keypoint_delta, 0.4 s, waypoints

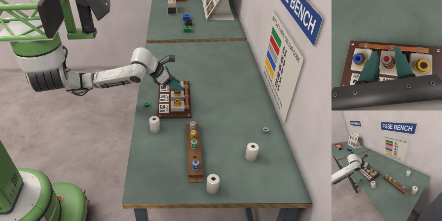R 24 793 1093, 66 73 16, 23 0 -97, 34. Base. Camera 871, -2 65 76, 100 4 0

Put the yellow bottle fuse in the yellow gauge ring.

R505457478500502496498503496 B500500500
